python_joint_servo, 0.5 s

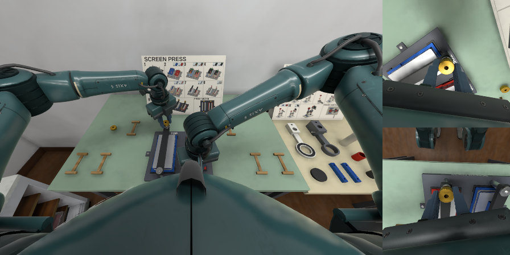R joints 99 15 -111 125 -94 70 -86, 280 -18 98, 0 0 -100, -26 97 0, 27. L joints 89 29 -100 90 -91 80 106, 488 114 99, 0 0 -100, 71 -71 0, 29. Torso joints 377. Base. Head 0 50. Camera 106 0 521, 64 0 -77, 0 -100 0
right.servo_j([1.722, 0.262, -1.939, 2.178, -1.641, 1.216, -1.502])
right.gripper.move(0.027)
left.servo_j([1.548, 0.507, -1.746, 1.577, -1.592, 1.389, 1.858])
left.gripper.move(0.029)
torso.move(0.377)
base.move(0.000, 0.000, 0.000)
head.move(0.000, 0.874)

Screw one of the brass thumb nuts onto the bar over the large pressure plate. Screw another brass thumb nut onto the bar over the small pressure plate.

right.servo_j([1.712, 0.258, -1.948, 2.174, -1.655, 1.211, -1.499])
right.gripper.move(0.022)
left.servo_j([1.542, 0.507, -1.751, 1.580, -1.605, 1.378, 1.864])
left.gripper.move(0.023)
head.move(-0.002, 0.872)
